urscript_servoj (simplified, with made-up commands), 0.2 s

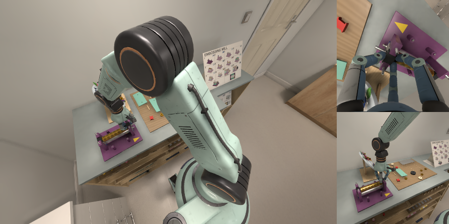R joints -29 30 103 -2 42 -64, 428 247 103, -1 2 -100, -9 100 2, 21, tips 0 -26 147, 11 8 147, -12 8 147. Torso joints 309. Base. Camera 33 176 691, 50 -27 -82, -47 -88 0
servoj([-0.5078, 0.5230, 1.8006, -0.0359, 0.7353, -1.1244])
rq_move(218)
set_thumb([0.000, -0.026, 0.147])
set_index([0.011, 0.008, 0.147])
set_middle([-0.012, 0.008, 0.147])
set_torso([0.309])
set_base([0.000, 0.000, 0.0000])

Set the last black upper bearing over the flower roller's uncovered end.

servoj([-0.5081, 0.5241, 1.8007, -0.0372, 0.7343, -1.1230])
rq_move(220)
set_thumb([0.000, -0.021, 0.145])
set_index([0.014, 0.010, 0.147])
set_middle([-0.015, 0.010, 0.147])
